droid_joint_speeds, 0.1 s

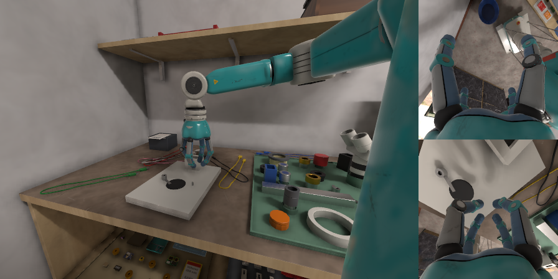R joints 65 75 -69 103 -92 80 23, 452 -371 90, 1 -1 -100, -94 -34 0, 26, tips 0 -20 123, 19 0 123, 0 20 123, -20 0 123. L joints 100 77 -57 103 -59 115 -15, 373 303 397, -5 0 -100, 28 -96 -2, 126, tips 0 73 123, 73 0 123, 0 -73 123, -73 0 123. Torso joints 446. Base. Head -49 14. Camera 138 -70 269, 64 -73 -25, -75 -66 0

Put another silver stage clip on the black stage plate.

[-0.37, 0.91, 0.11, 0.74, 0.12, -0.30, 0.38, 0.79, 0.000, 0.000, 0.000, 0.000, 0.000, 0.000, 0.000, 0.000, 0.000, 0.000, 0.000, 0.000, 0.00, 0.00, 0.00, 0.00, 0.00, 0.00, 0.00, 0.00, 0.000, 0.000, 0.000, 0.000, 0.000, 0.000, 0.000, 0.000, 0.000, 0.000, 0.000, 0.000, 0.000, 0.000, 0.000, 0.00, 0.00, 0.00]
